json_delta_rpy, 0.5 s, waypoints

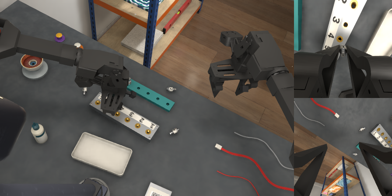R 375 -227 214, -3 4 -100, -58 81 6, 66. L 262 65 79, -2 3 -100, -97 -23 1, 14. Camera -163 -172 882, 52 17 -84, 41 -91 8

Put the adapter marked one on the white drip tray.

{"right": {"rotation": {"roll": 0.0, "pitch": 0.1, "yaw": 0.0}}, "left": {"position": {"x": -92.9, "y": 16.5, "z": -15.7}, "rotation": {"roll": -2.3, "pitch": 3.9, "yaw": -9.5}, "grip": 0.17}}
